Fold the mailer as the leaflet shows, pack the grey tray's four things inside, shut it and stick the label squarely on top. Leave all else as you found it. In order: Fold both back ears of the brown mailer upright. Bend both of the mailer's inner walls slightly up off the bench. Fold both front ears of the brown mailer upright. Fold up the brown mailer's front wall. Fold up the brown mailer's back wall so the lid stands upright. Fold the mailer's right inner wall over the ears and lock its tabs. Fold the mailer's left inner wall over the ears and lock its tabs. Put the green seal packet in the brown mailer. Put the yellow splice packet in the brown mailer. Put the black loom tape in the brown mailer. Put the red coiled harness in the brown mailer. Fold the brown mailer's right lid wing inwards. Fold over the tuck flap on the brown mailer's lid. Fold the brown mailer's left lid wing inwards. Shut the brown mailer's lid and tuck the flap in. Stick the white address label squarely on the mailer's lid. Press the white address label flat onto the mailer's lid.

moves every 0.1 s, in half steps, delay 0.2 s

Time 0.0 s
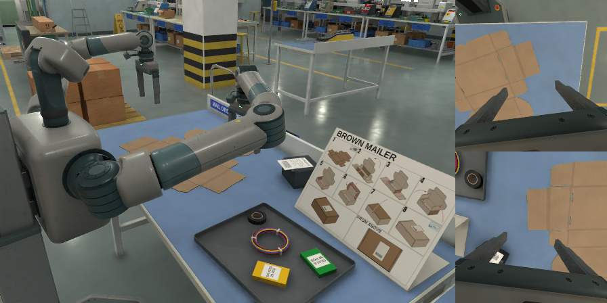C526 R518639544500600500436500577128e525585460 L414622633500600500436500577128e334568608

R499498498 L498498496
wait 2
R498500496e501500502 Le505494502
Re503496501 L501498497e506490504
R500500496e503494501 Le504488505
Re503492503 Le502486506
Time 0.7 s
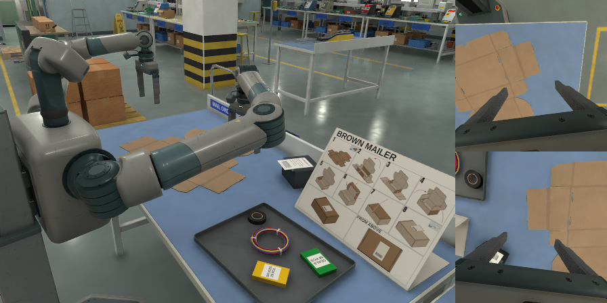C526 R518639544500600500436500577128e525585460 L414622633500600500436500577128e333568608

Re503492503 Le502484506
Re503488503 Le502480506
Re503486503 Le502478506
Re505484502 Le500476506
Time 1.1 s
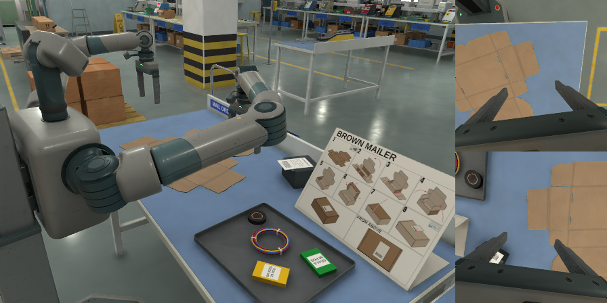C526 R518639544500600500436500577128e526583460 L414622633500600500436500577128e333566608

Re505482502 Le500472506
Re505480502 Le501470508
Re505480502 L498500496e501468508
Re503480503 Le501468508
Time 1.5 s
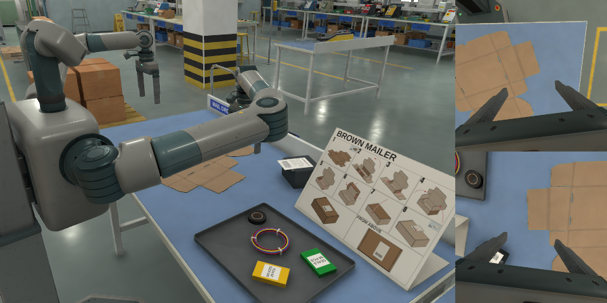C526 R518639544500600500436500577128e527580460 L414622633500600500436500577128e332562609

Re503480503 Le503466507
Re503478503 Le505466507
Re502478504 Le505466507
Re502478504 L499498498e505468507
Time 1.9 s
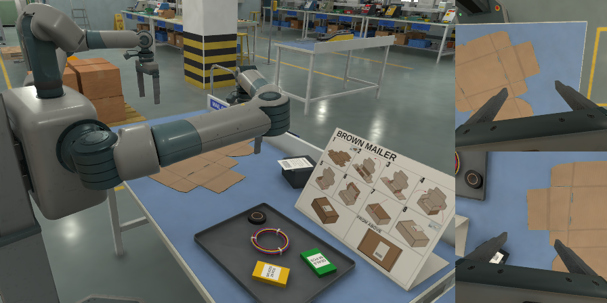C526 R518639544500600500436500577128e528576460 L414623633500600500436500577128e332556610

Re502480504 Le505468507
Re502480504 Le505468507
Re500480504 Le507466506
Re500480504 Le507468506
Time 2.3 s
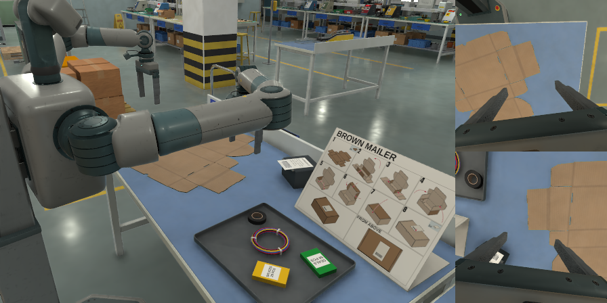C526 R518640544500600500436500577128e528572459 L414623633500600500436500577128e331551611

Re500482504 Le509468505
Re498482505 Le509470507
Re498480505 Le509468507
Re498478505 Le509464507
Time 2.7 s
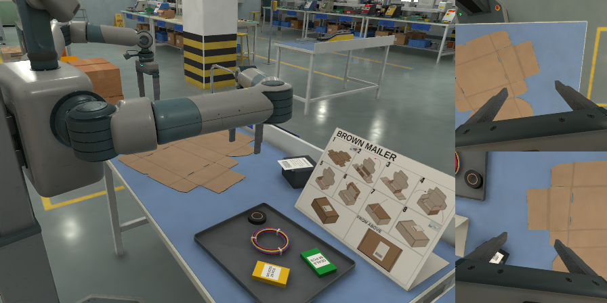C526 R518640544500600500436500577128e529568459 L414623633500600500436500577128e332545612

Re498478505 Le511464506
Re498482505 L498496496e511468506
Re498486505 Le510474504
R499496498e498488505 Le510478504
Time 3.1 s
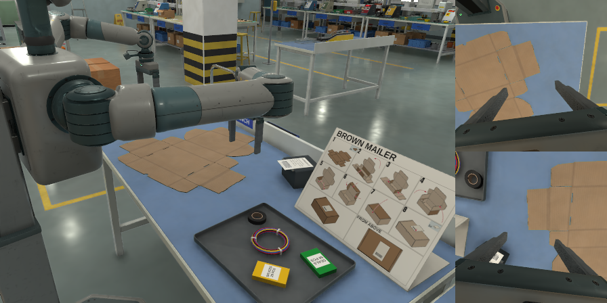C526 R518639544500600500436500577128e529564460 L414623633500600500436500577128e332540613

Re498490505 Le510482504
hold
Re498494505 L501494497e510490502
Re497498503 Le510494502
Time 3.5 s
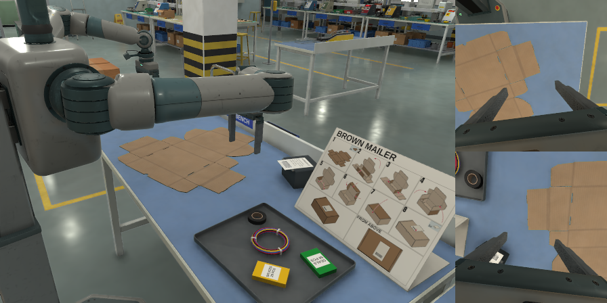C526 R518639544500600500436500577128e528561460 L414623633500600500436500577128e333535613

hold
hold
L498498496
hold
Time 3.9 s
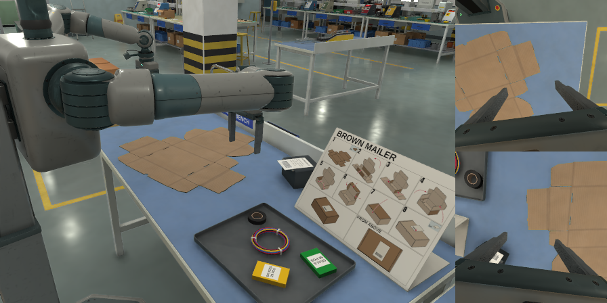C526 R518639544500600500436500577128e528560460 L414622633500600500436500577128e333534614

hold
B500499504
B499497517
B498494536
B497491552
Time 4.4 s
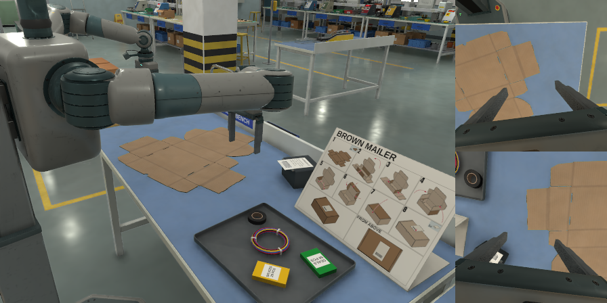C526 R517640546500600500435500576128e528560462 L411622633500600500435500576128e330534612

B496490561
B496489564
B497490561
B498491552
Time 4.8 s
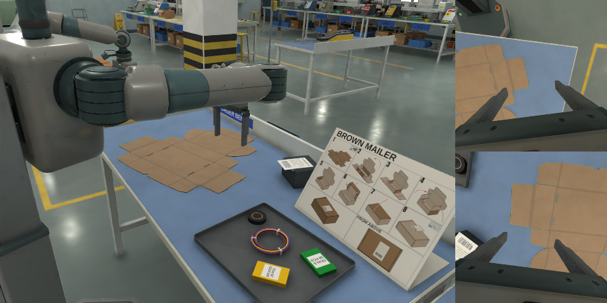C526 R503639562500600500425500566128e527560478 L386622633500600500425500566128e312534603

B498494537
B499497518
hold
hold
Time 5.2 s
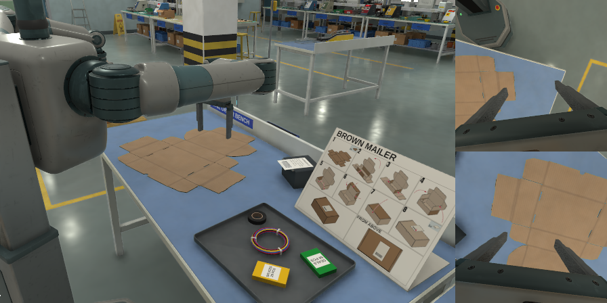C526 R488639575500600499416501555128e523560498 L363622629501600500416501555128e291534586

R501498497
hold
L498496496
hold
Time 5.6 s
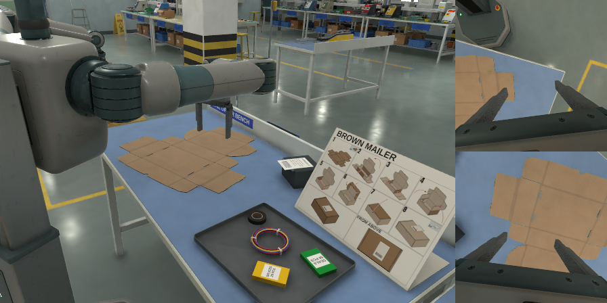C526 R489640575500600500416500555128e523560497 L363622629500600500416500555128e291534587

hold
R530518479500504500460 L539518501500502500460e540520524
R559538458500510500460 L580540506500504500460
R585556443500514500460 L612558508500506500460
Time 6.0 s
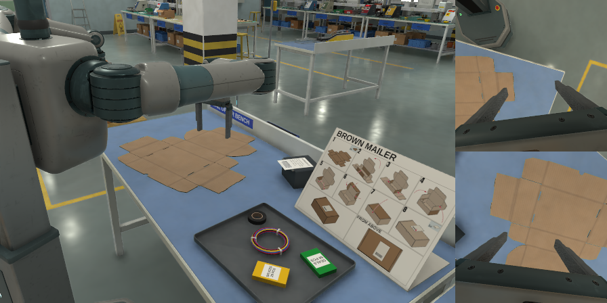C526 R489639575500600500416500555126e523560497 L363622629500600500416500555128e291534587

R594560439501514502460 L625560509500508500460
R593558438501514502460 L623560510502508499460
R586554441500512500460 L619560509502508499460
R560538456500510500460 L618562507502508499460e628532531
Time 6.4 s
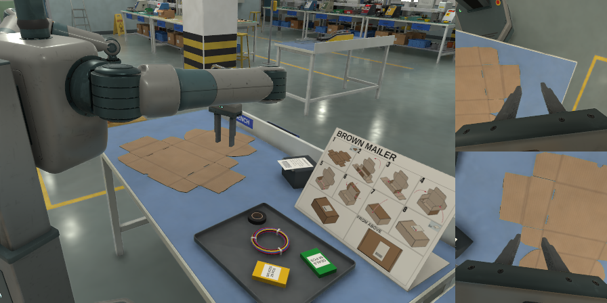C526 R504650565500600500421500562047e531566486 L383633631500600499419500558041e310539595

R531520476499506498481 L620560509e632536525
L621562510502506499500e635536518
L619562511501506497500
L619562511502508499500
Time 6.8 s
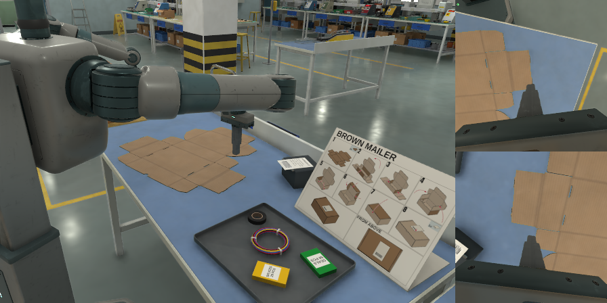C526 R512655560500600500424500565000e534568480 L400642633499600499421500561000e326542599

L614556509502508499500
L582540505
hold
hold
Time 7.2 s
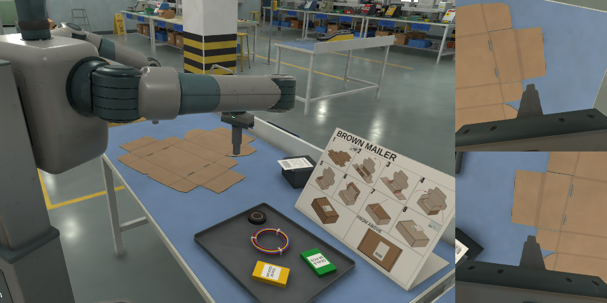C526 R512655560500600499424501565000e534568480 L422654635499600499424500565000e352552601

R497496497
hold
hold
hold
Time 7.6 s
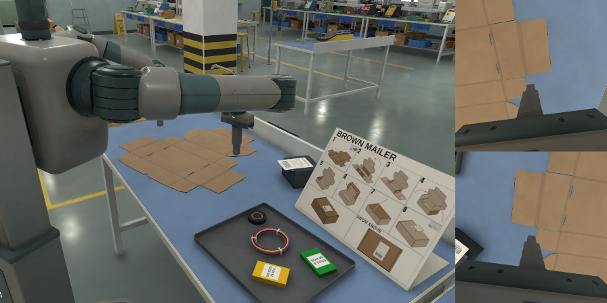C526 R512655560500600499424501565000e534568480 L423655635500600500424500565000e353553600

hold
L497496497
R498496496 L497494497
hold
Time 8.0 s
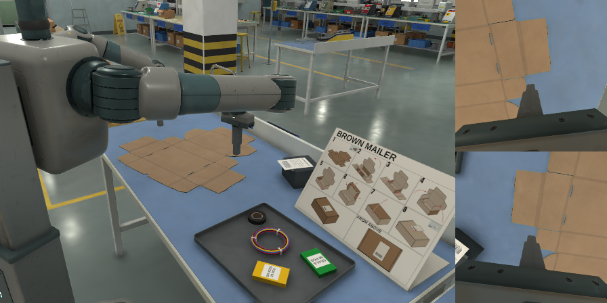C526 R512655560500600499424501565000e534568480 L424655636500600500424500565000e353553600

hold
hold
R502526504 L504526500
R506554510 L510556504
R508580514503498501500 L514580507e546560492
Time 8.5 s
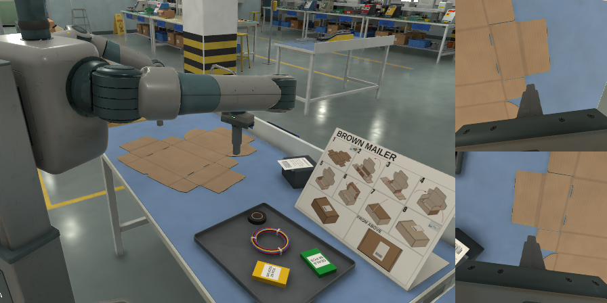C526 R512655560500600499424501565000e534568480 L423654635500600500424500565000e353553600

R509582516 L515584509e547560489
R505568511 L511568506501500497500
R500548504 L506548500
R495524504 L506526493
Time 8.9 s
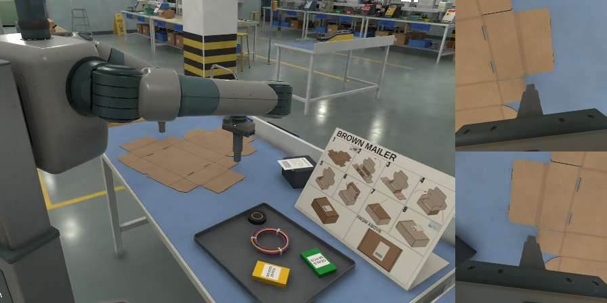C526 R513665562500600500424500565000e532574482 L425665637499600499424500565000e358560600

R489510505 L507510491
R489502509 L511502489
R489502509 L512502486
hold
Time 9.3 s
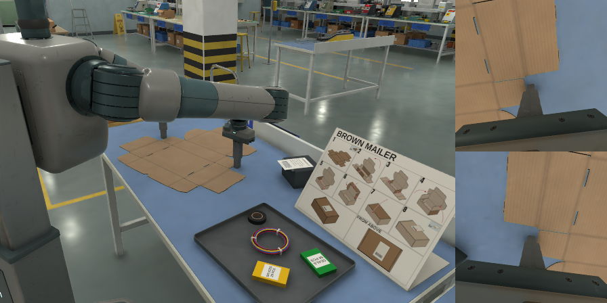C526 R513672563500600500424500565000e530578483 L427672637500600500424500565000e360565599

R492498506 L506500493
R493490505 L506490493
R492478506 L508478492
R488462507 L509464490
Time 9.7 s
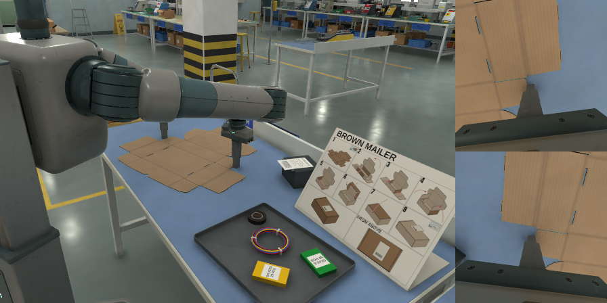C526 R512672564500600500424500565000e529578485 L427672636500600500424500565000e361565599

R484450509 L513450484
R477444512 L517444478
R475444517 L522444476
R476458516 L521460478
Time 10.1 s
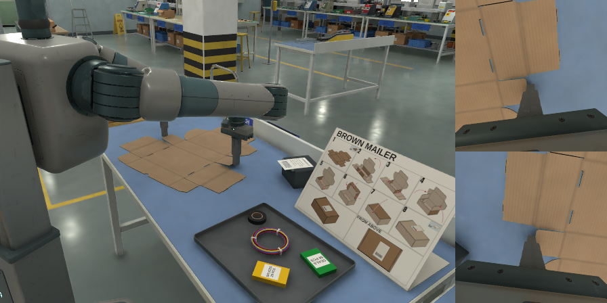C526 R512666565501600500424501565000e530574485 L428666636499600501424499565000e360560599

R484480509 L514480486e510492498
R505506491506500508500 L493506503492502492500e496514502
R522528476512500512500 L477528518488502486500
R526550474516500517500 L472550520484500483500
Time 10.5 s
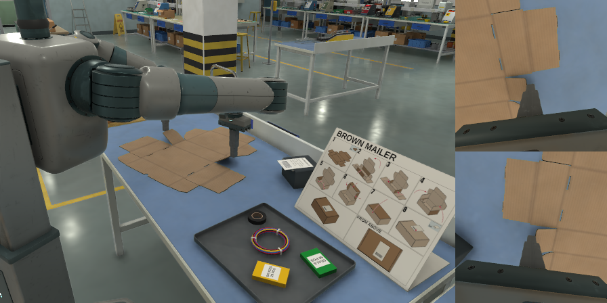C526 R510660566501600500424501565000e530572486 L430660634500600501424499565000e360557599

R520558481517500519500 L478558515483500481500
R500546496517500519500 L495546498483500481500
R488524507517500519500 L510524487483500481500
R480498515521500524500 L516498482481498475500
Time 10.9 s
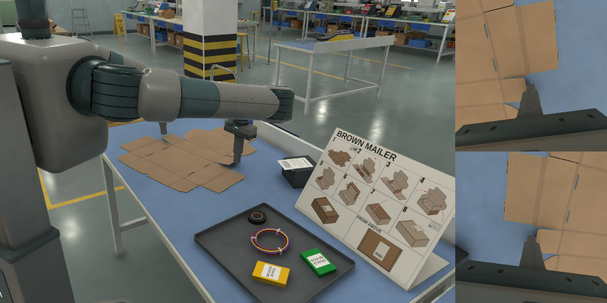C526 R513667563492599507424490564000e534577478 L427667637508599493425510565000e356564600

R480476515527500528500 L518478482477498471500
R478468515528500532500 L519468479474500468500
R472464520525500529500 L528464473475500471500
R465468525 L535468468
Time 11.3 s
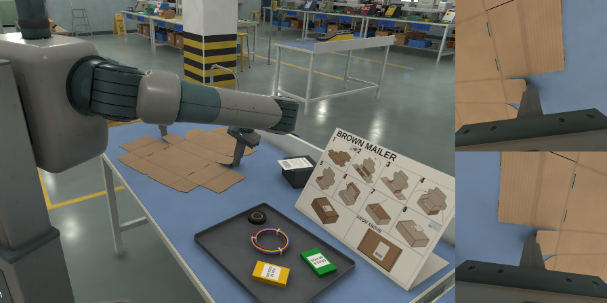C526 R511669565479596517427473562000e536582471 L428669635521596482427527562000e351571599

R457472533504500505500 L540474462497500497500e515486500
R454472536490500487500e479470569 L540474462512500512500e532456504
R454468536479500474500 L540466462523500525500
R454466536473500466500 L543466458528500532500
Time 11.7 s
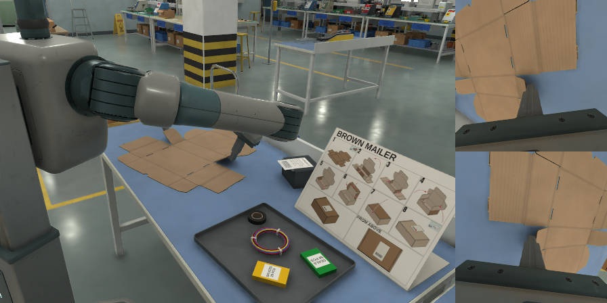C526 R507664568468591527431458559000e537584467 L433664631532591473431542559000e349573599

R451474538469500463500 L545474457532500535500
R448486541469500463500 L551488455532500536500
R447500544470500465500 L553500454530500535500
R449518543479500474500 L550516453521500526500e607490471
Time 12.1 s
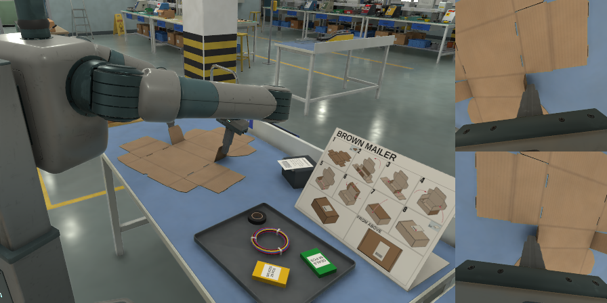C526 R499659575483598514426478563000e530575484 L440659625517598486426522563000e358561600

R453532539 L545532457e584514474
R462544529 L536544466e558526478
R472548520 L526550474e542540482
R481542512 L516542482
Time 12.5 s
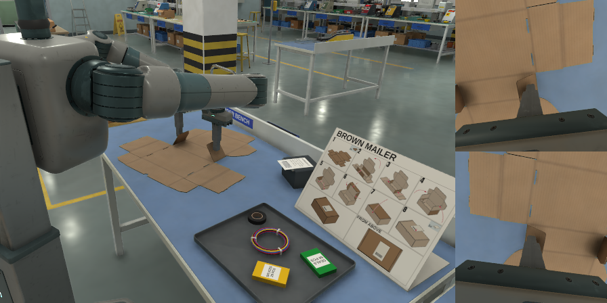C526 R491662582499600501424499565000e516573503 L449661618500600500424500565000e375557596

R490530506500500500500 L508530488
R494516502
L500506496
hold
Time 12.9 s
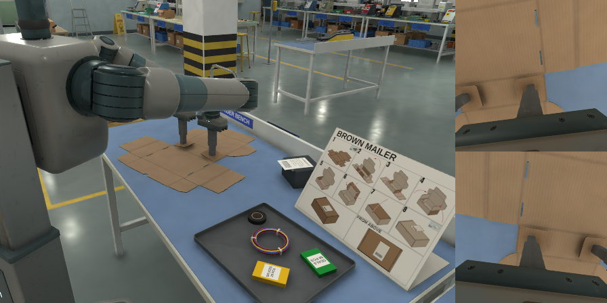C526 R487669585500600500424500565000e511578506 L453669615500600500424500565000e380562594

hold
hold
hold
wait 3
R505472491 L493474503
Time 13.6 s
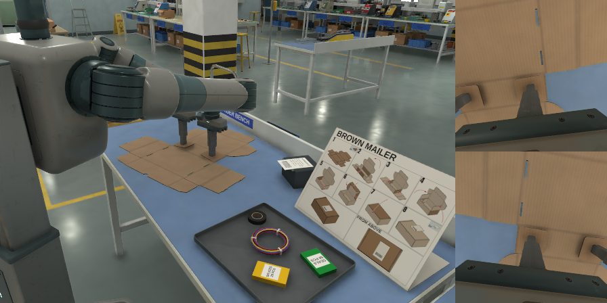C526 R487669585500600500424500565000e510578507 L453669615500600500424500565000e380562594

R515444483 L481444512
R538422467 L461422531
R554422447 L440422542e444454521
R564444419 L412444549
R565468395 L389468550
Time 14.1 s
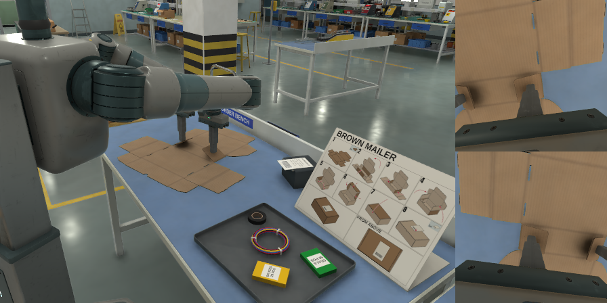C526 R490661583500600500424500565000e517572502 L449661618500600500424500565000e373556596

R557496377 L371494538e394488522
R544512367 L363510524e387494519
R532522363 L359522511e389498514
R527526361 L359526504e386502508
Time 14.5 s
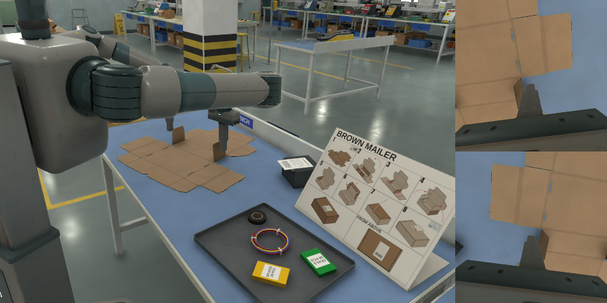C526 R500656569500600501424499565000e528569490 L434656625500600500424500565000e360552599

R524530360 L359528504e389506503
R525532362 L361532504e384524498
R530544369 L368544509
R532556383 L380556513
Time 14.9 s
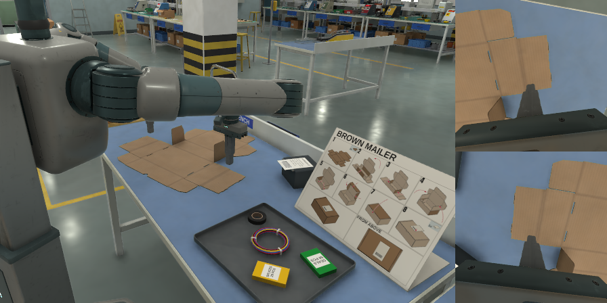C526 R506661543500600501424500565000e541570465 L408661627500600500424500565000e335552601

R525554418 L418554512
R513544458 L459544506
R502526488 L491526499
R493514503 L506512493
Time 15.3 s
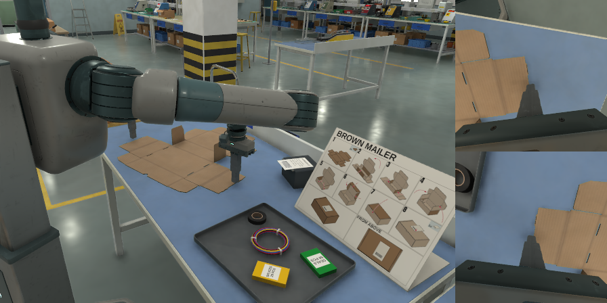C526 R511669525500600501424499565000e544574452 L389670629500600500424501565000e323558599

R489504509 L509502490
R485502511 L512502486
L511502489
R492500506 L507500491
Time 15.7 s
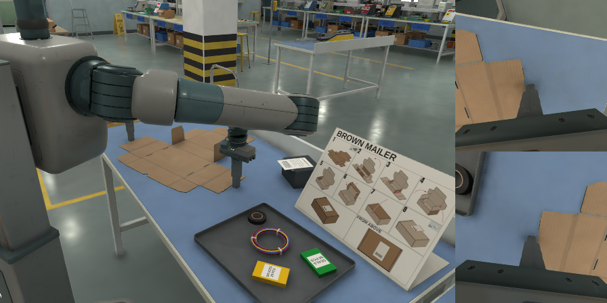C526 R511672525500600500424500565000e544574452 L389671629500600500424500565000e323558600

R493490505 L506492493
R493478505 L506480493
R490462506e502476510 L508464492
R486450508e502474510 L512450486
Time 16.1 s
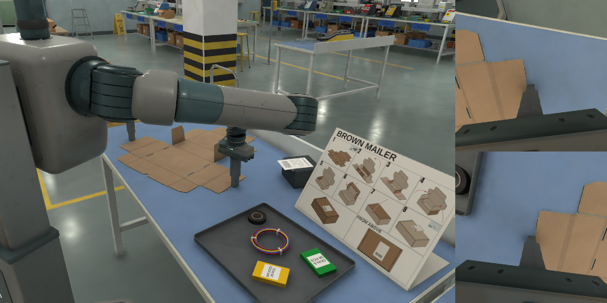C526 R510672526500600500424500565000e544575454 L390671628500600500424500565000e324558600

R479444513e501470517 L518442480
R474442520503500503500e500476515 L524442475497502497500
R464446528512500514500 L535446468488502486500
R460454534521500524500 L539456464479500476500
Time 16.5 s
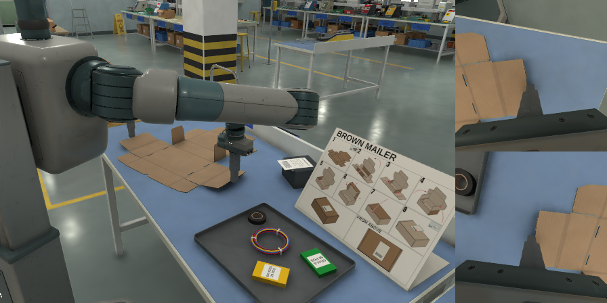C526 R509665526501600499424501565000e544571454 L391665627499600501424499565000e322555599

R466470527521500524500 L533472469482500477500
L523488477487500484500
R487500510
hold
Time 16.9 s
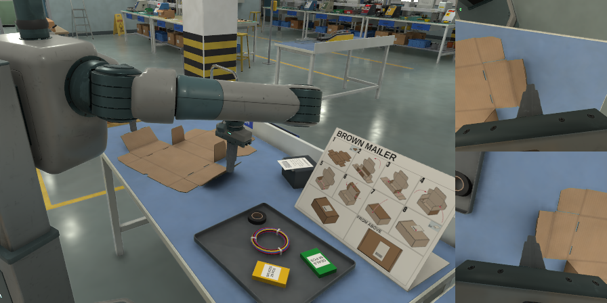C526 R504657530492599507425490565000e545568452 L395656623508600494424510565000e319553599

hold
hold
hold
R519512483491498489500 L480512515509500511500
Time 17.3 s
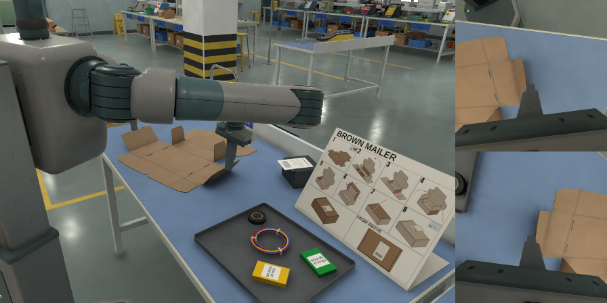C526 R504656531490599509425487565000e545568450 L396656623511599491425514564000e318553599

R540518462483498479500 L455518532517500521500
R537520439483498479500 L433520528517500521500
R513514427 L426514500e466492492
R459510428 L437508448e452490488
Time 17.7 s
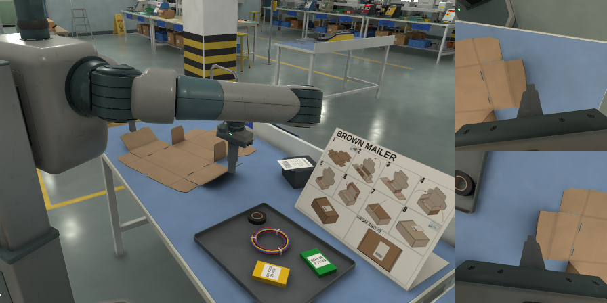C526 R508659527498600502424497564000e545568451 L391659627502600498424503565000e318553599

R411508442 L457506401
R375514465e487526547 L483514371
R365522487 L505522361
R367538503 L522538370
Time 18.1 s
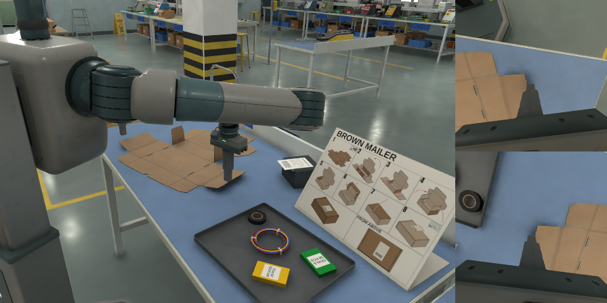C526 R500660517500600501423500564000e546569448 L383660617500600500424500565000e312551597

R383550510 L531550386
R418552510 L526554418e529556507
R451546507 L519546451e521552504
R474532506 L511532474
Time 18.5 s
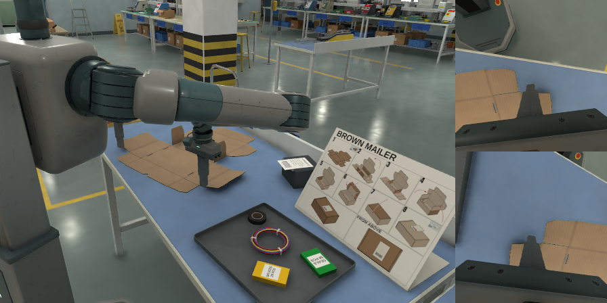C526 R478668517500600500423500564000e540578464 L387668595500600500424500565000e314556598

R486516508 L509514485
R488506507 L510504487
R489502509 L512502486
L511502489
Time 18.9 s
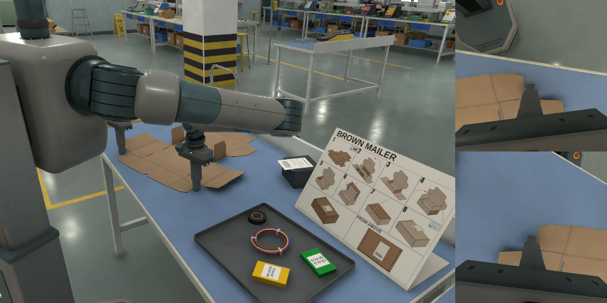C526 R474672519500600500424500564000e538581467 L388671592500600500424500565000e316560598

R493500505 L508500492
R495490504 L507492495
R493480505 L508480492
R492464506 L510464492
